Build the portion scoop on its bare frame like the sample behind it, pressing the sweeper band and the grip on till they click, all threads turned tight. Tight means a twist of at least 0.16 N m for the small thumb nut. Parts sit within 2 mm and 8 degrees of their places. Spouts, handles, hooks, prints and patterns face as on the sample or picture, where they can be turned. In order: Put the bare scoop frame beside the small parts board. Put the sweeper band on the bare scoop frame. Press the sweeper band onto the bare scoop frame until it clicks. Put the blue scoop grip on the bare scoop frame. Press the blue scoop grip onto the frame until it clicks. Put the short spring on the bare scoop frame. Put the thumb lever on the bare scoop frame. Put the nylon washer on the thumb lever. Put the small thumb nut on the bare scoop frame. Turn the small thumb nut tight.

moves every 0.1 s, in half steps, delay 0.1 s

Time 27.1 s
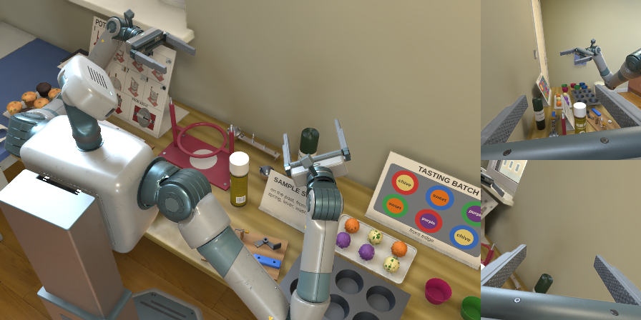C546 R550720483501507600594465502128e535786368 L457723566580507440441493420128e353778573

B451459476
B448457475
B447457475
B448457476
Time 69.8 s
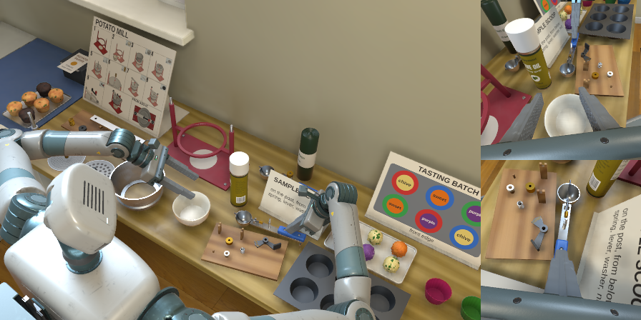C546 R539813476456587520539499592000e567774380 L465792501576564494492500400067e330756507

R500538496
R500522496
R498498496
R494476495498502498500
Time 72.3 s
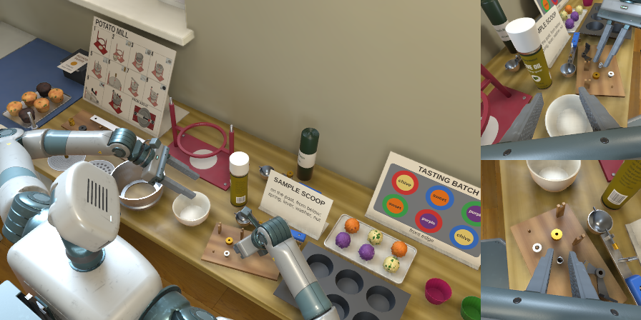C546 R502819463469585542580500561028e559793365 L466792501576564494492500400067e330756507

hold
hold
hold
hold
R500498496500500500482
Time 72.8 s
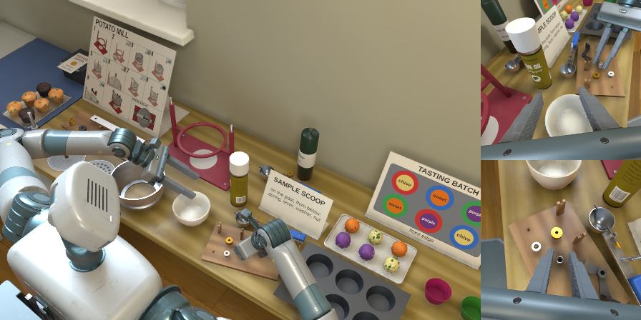C546 R502820463469585542580500561028e558794365 L466792501576564494492500400067e330756507

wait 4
R498498498500500500497
R498498498500500500506
hold
hold
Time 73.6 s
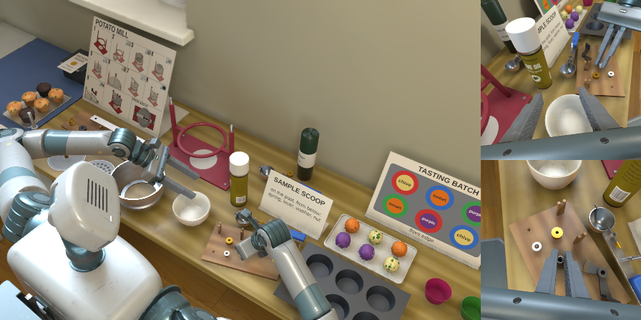C546 R502820463469586541580500561013e558794365 L466792501576564494492500400067e330756507

R500488498
R502476500
R508464505
R515458513500498500500
R532450529
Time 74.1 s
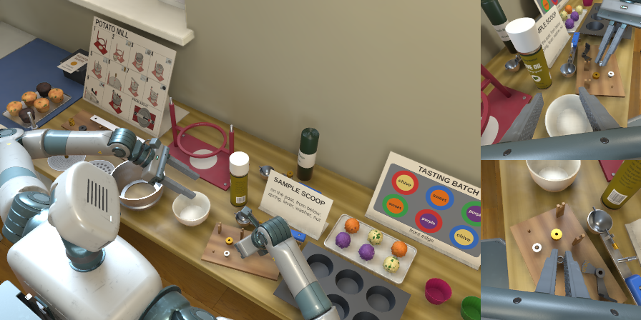C546 R502816464469586541580500561013e560791367 L466792501576564494492500400067e330756507

R548446544500496500500
R563444558500494500500
R570444566502494500500
R570450566502494500500
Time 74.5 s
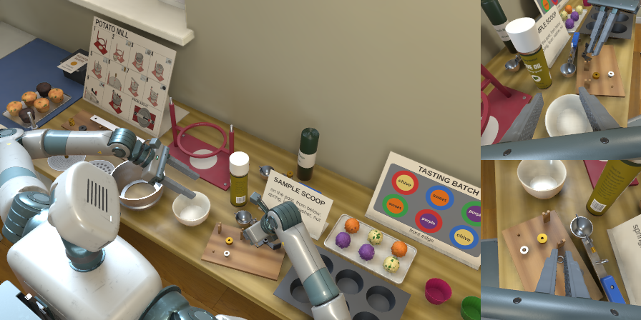C546 R511807472468586540578500563013e563784375 L466792501576564494492500400067e330756507

R563460562
R550480547502496498500
R535496531
R519502516
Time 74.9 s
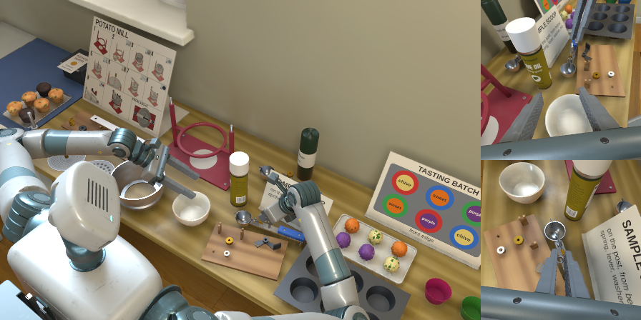C546 R521801482466585540576500565013e564778381 L466792501576564494492500400067e330756507

R508502505500500500500
hold
hold
R500498498
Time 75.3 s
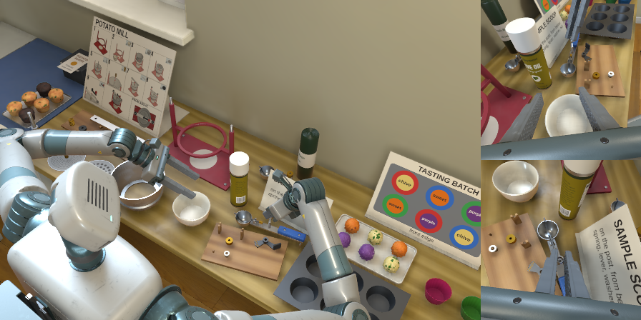C546 R523802484466585539576500565013e564778381 L466792501576564494492500400067e330756507

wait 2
R500500498
R502502498
R500506498
R500508498
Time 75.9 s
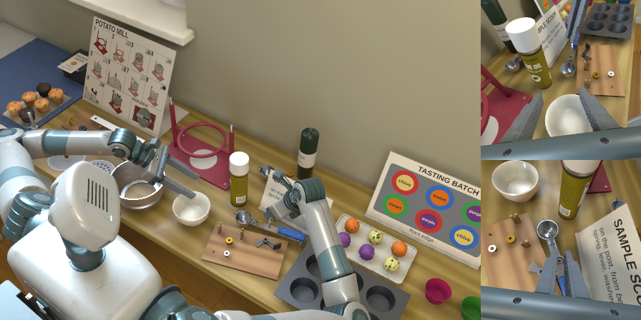C546 R523803484466585539576500565013e564778381 L466792501576564494492500400067e330756507

R500512498
R500516496
R500522496
R500524496
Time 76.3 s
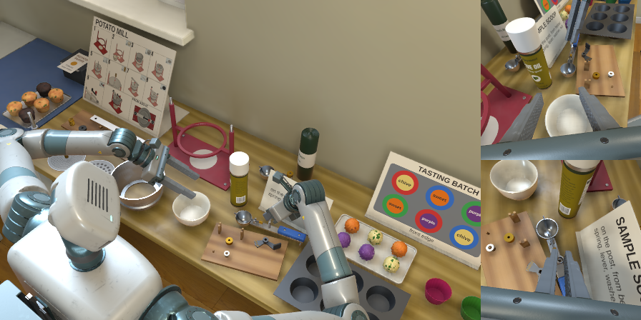C546 R523806484466585539576500565013e564780380 L466792501576564494492500400067e330756507

R500526498
R500526498
R500526498
R500528498
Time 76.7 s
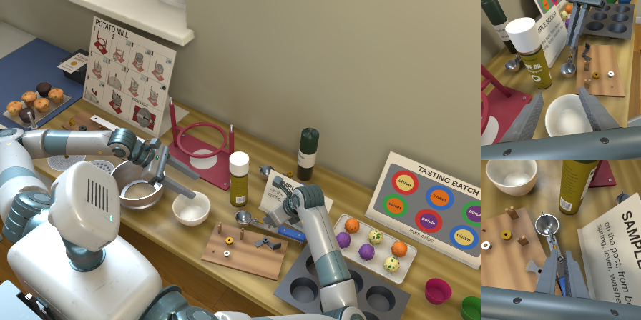C546 R523810484466585539576500565013e563782379 L466792501576564494492500400067e330756507

R500528498
R500524498
R500516498
R500508498
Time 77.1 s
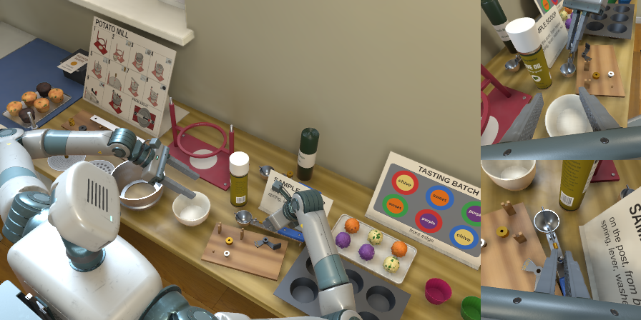C546 R523815484466585539576500565013e562784378 L466792501576564494492500400067e330756507

hold
hold
hold
R498500496500500500510
R498500496500500500509
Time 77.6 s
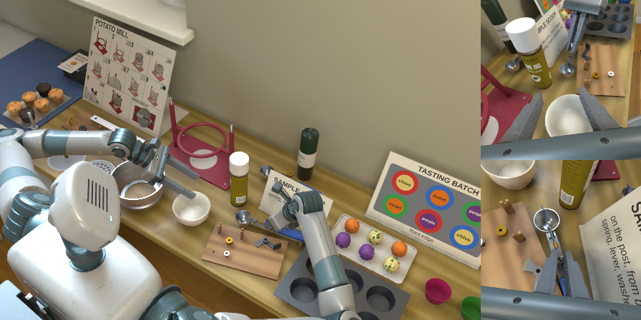C546 R523815484466585539576500565013e562784378 L466792501576564494492500400067e330756507

hold
R500498498
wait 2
R500486498
R500474498
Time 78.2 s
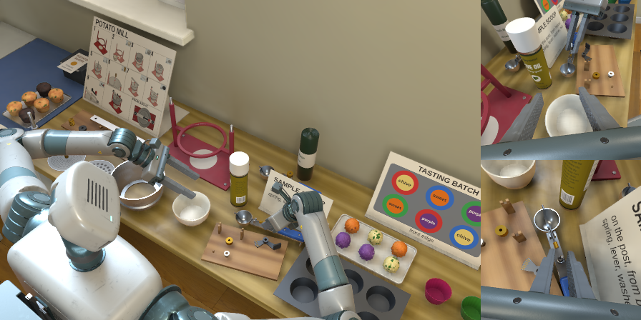C546 R523816484466586539576500565022e562784378 L466792501576564494492500400067e330756507

R500458498e503490512
R500450498
R498440498
R500440496500502500500
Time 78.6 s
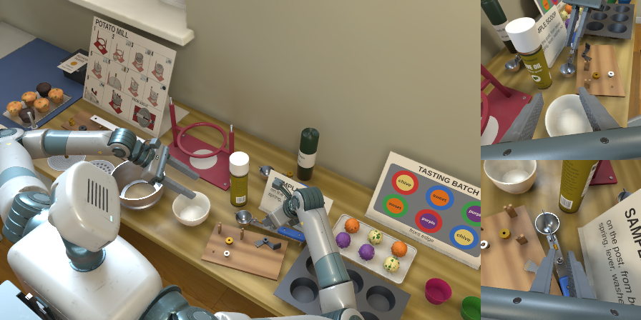C546 R523809484466585539576500565022e563781380 L466792501576564494492500400067e330756507

R497454490502514500500
R496474480502528500500
R494496473502540502500
R495512469502544502511
